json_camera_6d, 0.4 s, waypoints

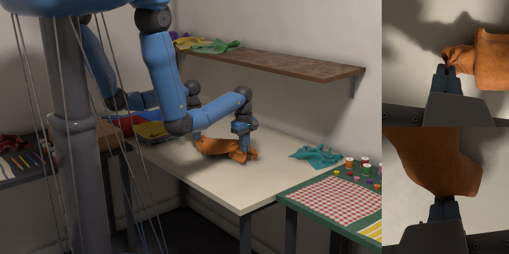R 216 84 1756, 8 93 36, 84 -26 48, 4. L 26 42 1927, 9 92 37, 62 24 -75, 3. Base. Camera 766, -5 -94 -34
{"right": {"position": [0.216, 0.084, 1.756], "rotation": [-0.542, -0.264, 0.798, 0.837, -0.260, 0.482], "gripper": 0.004}, "left": {"position": [0.026, 0.042, 1.927], "rotation": [0.780, -0.302, 0.548, 0.619, 0.239, -0.748], "gripper": 0.003}, "base": [0.000, 0.000, 0.000]}

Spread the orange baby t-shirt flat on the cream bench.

{"right": {"position": [0.236, 0.087, 1.733], "rotation": [-0.485, -0.278, 0.829, 0.870, -0.252, 0.424], "gripper": 0.000}, "left": {"position": [0.039, 0.031, 1.930], "rotation": [0.906, -0.260, 0.333, 0.407, 0.319, -0.856], "gripper": 0.000}, "base": [0.000, 0.000, 0.000]}
